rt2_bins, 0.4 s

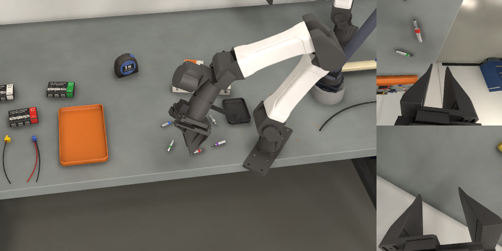R 299 -241 120, 1 2 -100, -4 100 2, 75. L 217 471 69, 23 50 -84, -69 69 22, 28. Camera -279 1409 1209, 34 -62 -71, -87 -50 3

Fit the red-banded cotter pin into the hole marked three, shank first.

0 128 128 128 128 128 128 0 128 87 119 132 78 149 160
